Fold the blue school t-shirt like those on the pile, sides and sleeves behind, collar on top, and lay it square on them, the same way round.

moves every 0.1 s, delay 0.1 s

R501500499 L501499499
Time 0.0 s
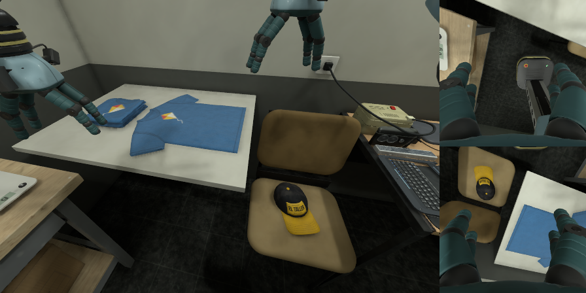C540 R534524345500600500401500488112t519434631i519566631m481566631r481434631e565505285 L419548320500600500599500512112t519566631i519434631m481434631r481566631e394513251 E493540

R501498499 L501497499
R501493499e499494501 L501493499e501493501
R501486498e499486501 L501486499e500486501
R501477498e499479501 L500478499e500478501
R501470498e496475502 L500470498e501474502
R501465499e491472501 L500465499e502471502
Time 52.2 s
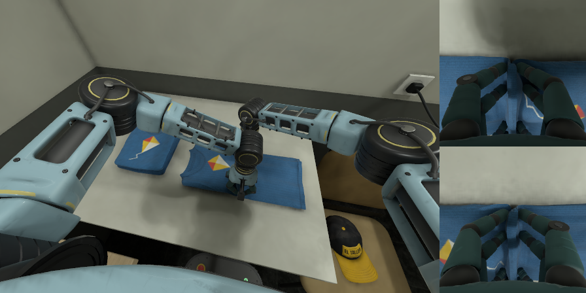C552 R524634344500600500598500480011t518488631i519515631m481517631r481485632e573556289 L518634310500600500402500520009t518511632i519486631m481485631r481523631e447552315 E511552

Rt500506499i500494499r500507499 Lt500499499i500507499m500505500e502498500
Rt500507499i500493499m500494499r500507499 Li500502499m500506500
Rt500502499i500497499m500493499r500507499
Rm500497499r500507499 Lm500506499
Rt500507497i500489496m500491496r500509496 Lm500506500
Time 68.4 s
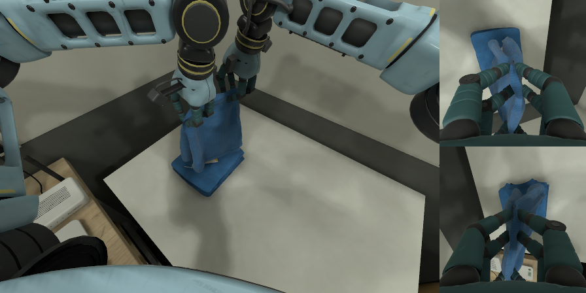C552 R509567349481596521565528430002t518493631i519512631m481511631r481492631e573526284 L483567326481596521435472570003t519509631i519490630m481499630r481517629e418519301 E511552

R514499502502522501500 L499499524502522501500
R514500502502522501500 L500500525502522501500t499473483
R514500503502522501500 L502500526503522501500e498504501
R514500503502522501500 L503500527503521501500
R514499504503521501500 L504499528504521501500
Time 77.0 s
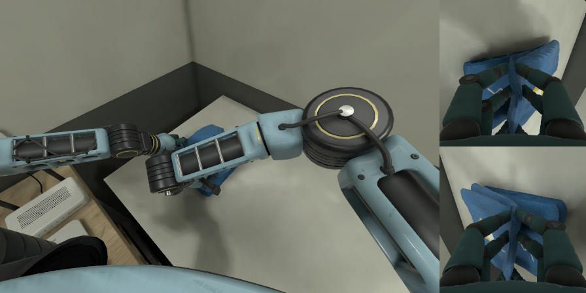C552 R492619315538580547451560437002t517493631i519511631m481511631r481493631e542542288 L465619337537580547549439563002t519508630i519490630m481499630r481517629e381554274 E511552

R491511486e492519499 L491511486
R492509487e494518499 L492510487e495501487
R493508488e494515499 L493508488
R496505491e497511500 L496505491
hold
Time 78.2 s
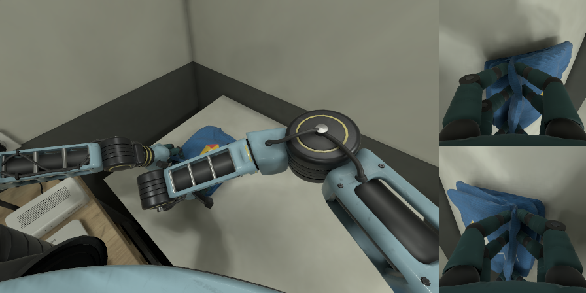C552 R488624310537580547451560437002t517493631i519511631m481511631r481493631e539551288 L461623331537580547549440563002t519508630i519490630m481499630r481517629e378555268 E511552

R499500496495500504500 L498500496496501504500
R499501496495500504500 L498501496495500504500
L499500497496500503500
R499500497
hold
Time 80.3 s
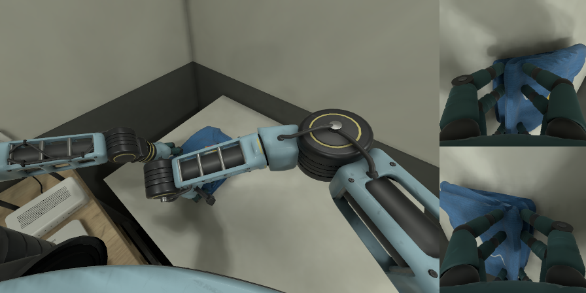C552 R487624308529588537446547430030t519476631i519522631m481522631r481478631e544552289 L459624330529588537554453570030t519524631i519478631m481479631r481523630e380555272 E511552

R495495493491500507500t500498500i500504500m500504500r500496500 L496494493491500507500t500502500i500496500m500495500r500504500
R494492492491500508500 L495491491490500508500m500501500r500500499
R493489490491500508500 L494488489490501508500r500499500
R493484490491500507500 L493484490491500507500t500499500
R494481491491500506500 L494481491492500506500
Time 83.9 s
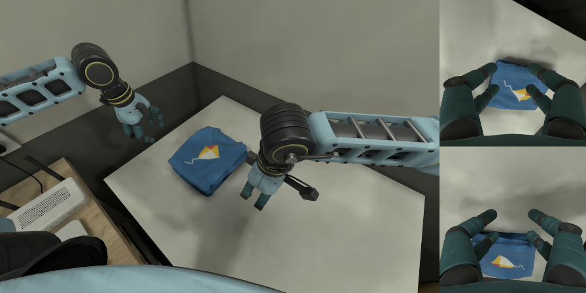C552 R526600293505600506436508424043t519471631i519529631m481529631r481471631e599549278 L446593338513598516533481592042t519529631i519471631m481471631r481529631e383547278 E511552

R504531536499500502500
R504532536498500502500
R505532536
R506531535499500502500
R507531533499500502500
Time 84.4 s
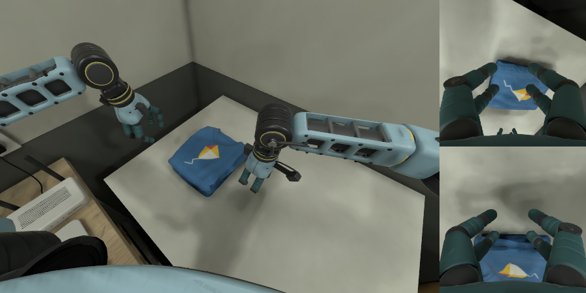C552 R527612308503600502435504424043t519471631i519529631m481529631r481471631e597555279 L446593338513598516533481592042t519529631i519471631m481471631r481529631e383547278 E511552

R507529531
R505527529499500502500
R501524527
R497520525
R494513520
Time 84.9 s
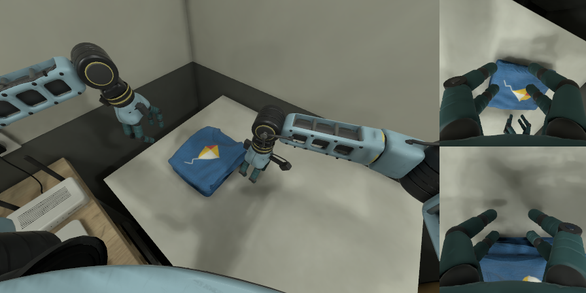C552 R529624320501600500435500424043t519471631i519529631m481529631r481471631e594561280 L446593338513598516533481592042t519529631i519471631m481471631r481529631e383547278 E511552

R493507514
R492503509
R493500506
R493499506
R493499505
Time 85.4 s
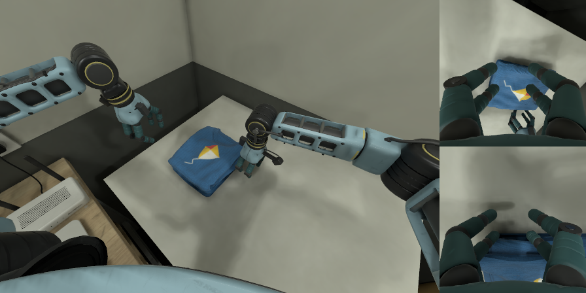C552 R526627327501600500435500424043t519471631i519529631m481529631r481471631e589562283 L446593338513598516533481592042t519529631i519471631m481471631r481529631e383547278 E511552

R493499505
R494500504
R495500504
R496500503
R496499503
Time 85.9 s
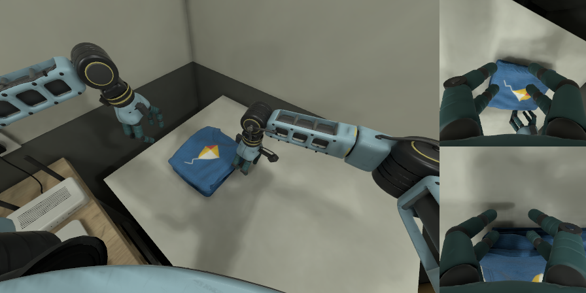C552 R524627329501600500435500424043t519471631i519529631m481529631r481471631e585563284 L446593338513598516533481592042t519529631i519471631m481471631r481529631e383547278 E511552

R497499502
R498499502
R498499501
hold
hold
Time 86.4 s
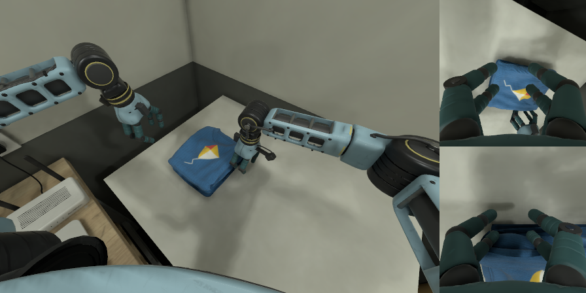C552 R522627330500600500435500424043t519471631i519529631m481529631r481471631e584563285 L446593338513598516533481592042t519529631i519471631m481471631r481529631e383547278 E511552

hold
hold
R506500495t500491500i500509500m500509500r500491500 L501498499t500509500i500492500m500492500r500509500
R510499490t500479500i500521500m500521500r500479500 L500497499t500521500i500480500m500480500r500520500
R515499486t500469500i500532500m500532500r500468500 L500496499t500531500i500469500m500469500r500531500
R519498483t500471500i500528500m500527501r500472500 L501496499t500529500i500469500m500469500r500530500
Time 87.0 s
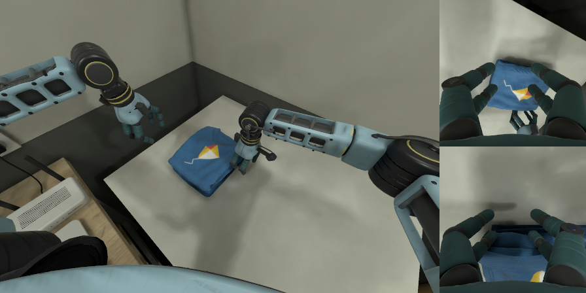C552 R523627329500600500435501424057t519463631i519536631m481536631r481464631e585563285 L446593338513598515533481592056t519537631i519465631m481465631r481536632e383547278 E511552

R520496481i500521499m500521499r500480499 L501496499r500521499
R521492479m500511499 L501495499
R520486476 L500495499r500504499
R519481473499500500500i500501500m500502500r500498500 L500494499
R519477470 L500494499
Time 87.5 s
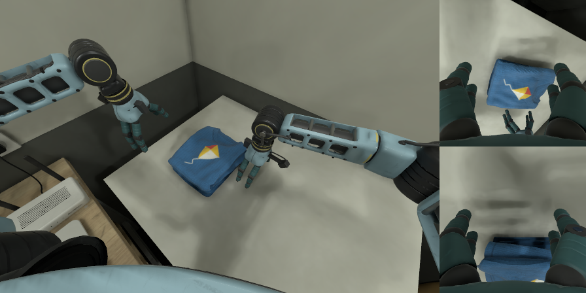C552 R531625322500600501435501424112t519434631i519566631m481566631r481435631e594561280 L446591338513598515533481592112t519566631i519434631m481434631r481565631e383547278 E511552

R518475469 L500493499
R518473469 L500493499
R517472468 L500493499
R515471468 L500493499
R514470467 L500493500
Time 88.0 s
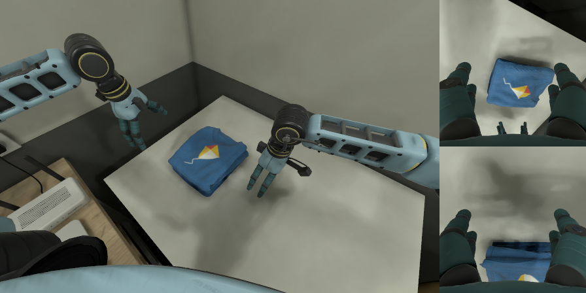C552 R537615311500600501435500424112t519434631i519566631m481566631r481434631e604557273 L446589338513598516533481592112t519566631i519434631m481434631r481565631e383546278 E511552

R513470466 L500493500
R513470466 L500493499
R513471467 L500493499
R513471468e516485480 L500494499
R512473469 L500494500
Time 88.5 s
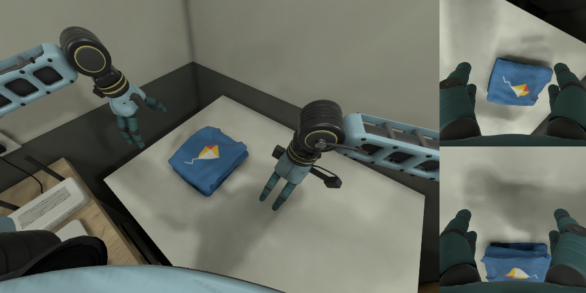C552 R543603298500600501435501424112t519434631i519566631m481566631r481434631e612553265 L446587339513598515533481592112t519566631i519434631m481434631r481565631e383546279 E511552

R511474469 L500494500
R510476471 L500494499
R510477472 L500494499
R509479475 L500495499
R508481477 L500496499
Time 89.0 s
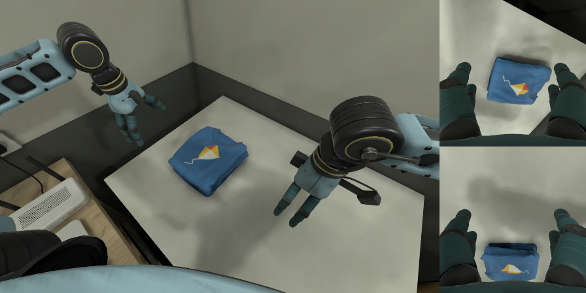C552 R547594286500600501435501424112t519434631i519566631m481566631r481434631e617548258 L445585339513598516533481592112t519566631i519434631m481434631r481565631e383546279 E511552

R507484480 L500496499
R505487483
R504492488
R502495493
L500499499
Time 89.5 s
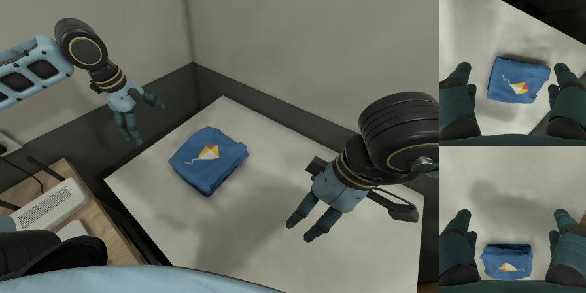C552 R550588279500600500435500424112t519434631i519566631m481566631r481434631e620546252 L445584339513598516533481592112t519566631i519434631m481434631r481565631e383545279 E511552

hold
R500500499
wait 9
R500499500
hold
hold
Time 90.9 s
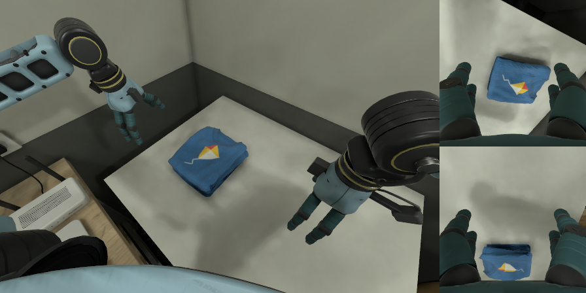C552 R550587278500600500435500424112t519434631i519566631m481566631r481434631e620545252 L445584339513598516533481592112t519566631i519434631m481434631r481565631e383545279 E511552

R500500499
hold
hold
hold
hold
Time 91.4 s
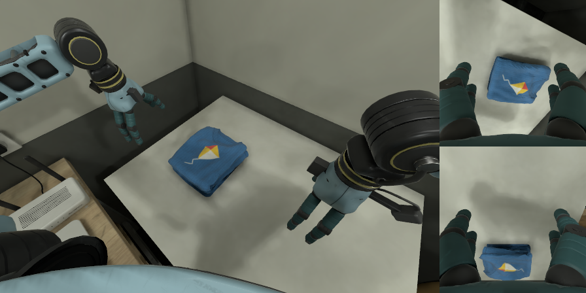C552 R550587278500600500435500424112t519434631i519566631m481566631r481434631e620545252 L445584339513598516533481592112t519566631i519434631m481434631r481565631e383545279 E511552

hold
hold
hold
hold
hold
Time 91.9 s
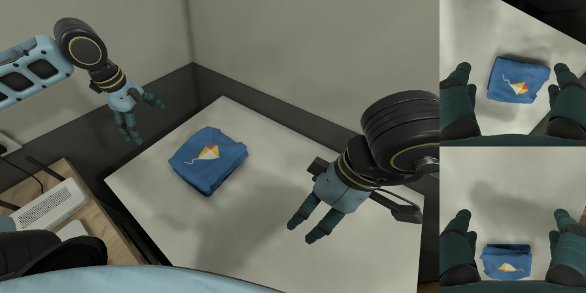C552 R550587278500600500435500424112t519434631i519566631m481566631r481434631e620545252 L445584339513598516533481592112t519566631i519434631m481434631r481565631e383545279 E511552

done
